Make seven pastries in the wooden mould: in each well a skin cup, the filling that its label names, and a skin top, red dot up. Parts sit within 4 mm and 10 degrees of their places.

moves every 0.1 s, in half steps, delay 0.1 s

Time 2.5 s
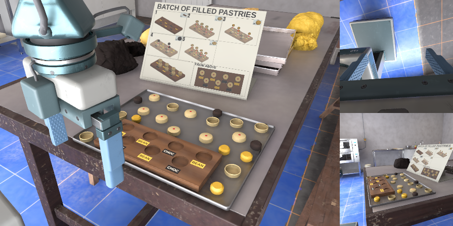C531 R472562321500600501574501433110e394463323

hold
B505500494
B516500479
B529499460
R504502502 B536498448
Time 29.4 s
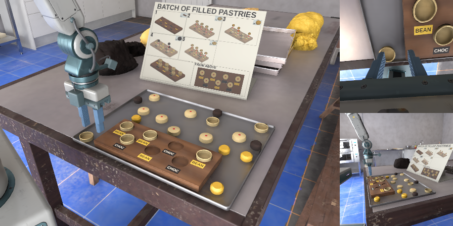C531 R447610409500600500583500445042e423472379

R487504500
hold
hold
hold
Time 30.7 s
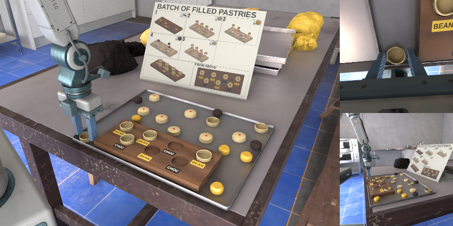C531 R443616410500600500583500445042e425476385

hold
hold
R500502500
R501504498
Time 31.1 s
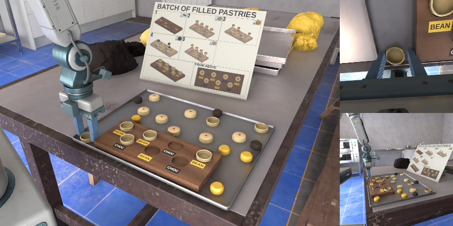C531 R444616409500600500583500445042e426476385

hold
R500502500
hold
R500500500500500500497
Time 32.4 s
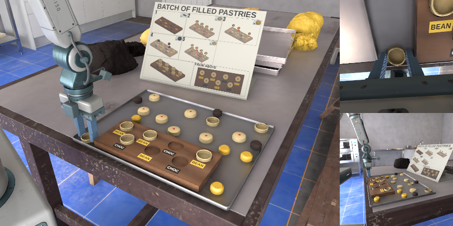C531 R444617409500600500583500445036e426476385

R530444487
R562468475
R589486467
R600490462
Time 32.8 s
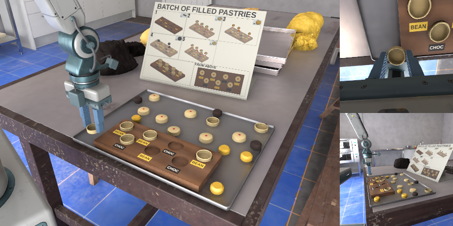C531 R452608406500600500583500445036e424471376

R602494461
R605498460
R605502460e551514499
R600504460e551516500
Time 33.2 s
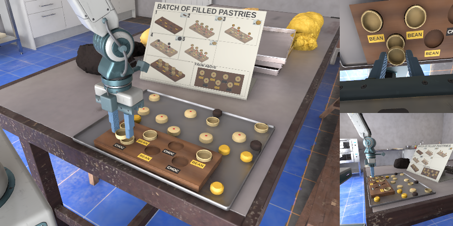C531 R473607397499600500583501445036e434472373

R585510468
R565512476
R536508487
hold
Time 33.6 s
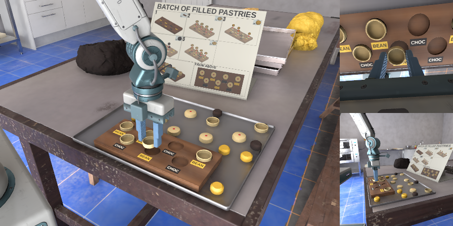C531 R489608391499600500583501445036e444476373

R500500500
hold
hold
hold
R500510500
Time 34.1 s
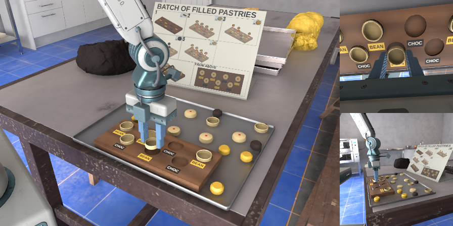C531 R489609391500600500583500445036e445476373

R500520500
R500524500
R500520500
hold
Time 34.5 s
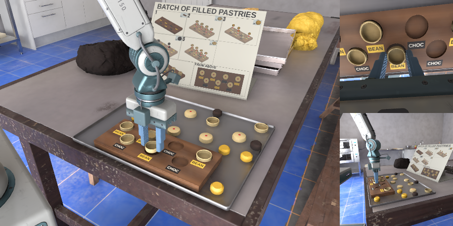C531 R489612391499600500583500445036e447478374

R500506500500498500507
hold
hold
hold
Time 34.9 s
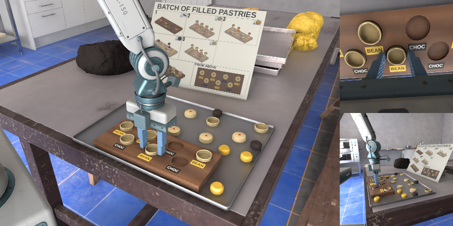C531 R489613391500600500584500445043e449479375

R500496500
R500484500
R503472503
R523472520
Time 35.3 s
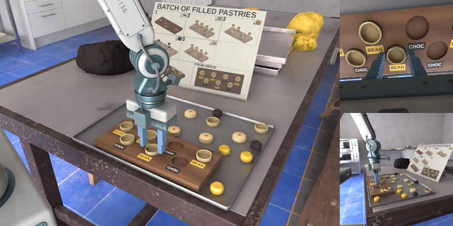C531 R489612391500600500584500446043e448478374

R547480542
R567490559
R575494566
R578498569
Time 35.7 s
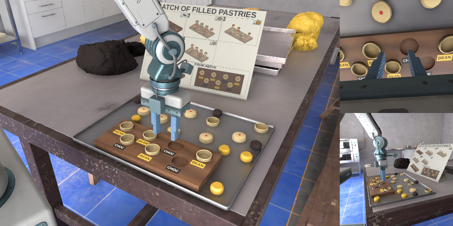C531 R499608399499600500584500446043e449480376

R579502572
R579504572
R578504569
R578506569
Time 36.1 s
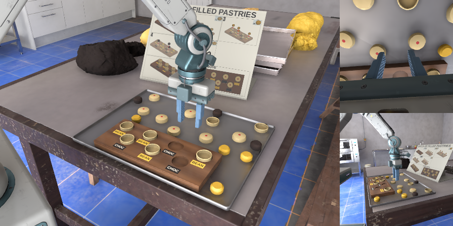C531 R516608414499600500584500446043e457489384

R575510566e539564539
R563514558e533560534
R548514544
R528508524
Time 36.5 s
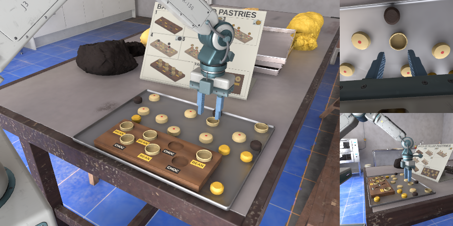C531 R530610426499600500584500446043e465501391

hold
hold
hold
hold
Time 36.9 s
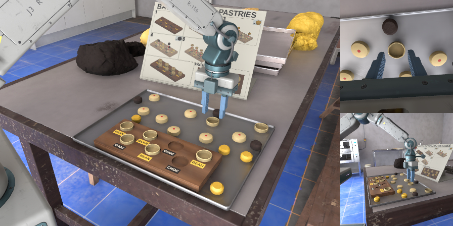C531 R532611428499600500584500446043e467505393

R500514500
R500528500
R501532498
R501524498
R500514500
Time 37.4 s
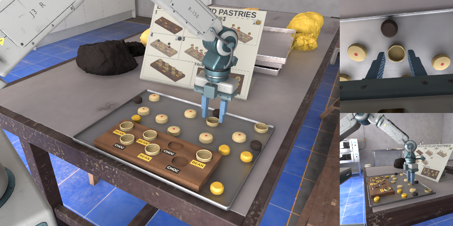C531 R532615428499600500584500446043e468507394

hold
hold
R500500500500500500497
hold
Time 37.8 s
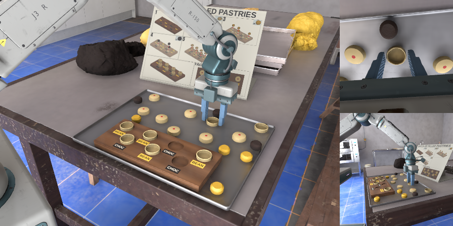C531 R532617428500600500584500446043e469508394

R500500500500500500497
hold
hold
hold
